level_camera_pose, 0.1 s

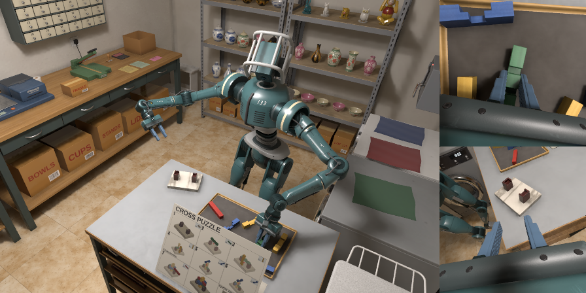R -296 987 1428, 57 61 -55, -70 -1 -72, 40. L 218 1155 864, -29 91 -29, -71 0 70, 21. Base. Camera 1177, 2 59 81, 100 -3 0
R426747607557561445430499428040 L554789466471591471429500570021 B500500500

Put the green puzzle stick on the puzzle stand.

L555788466471591471429500570000
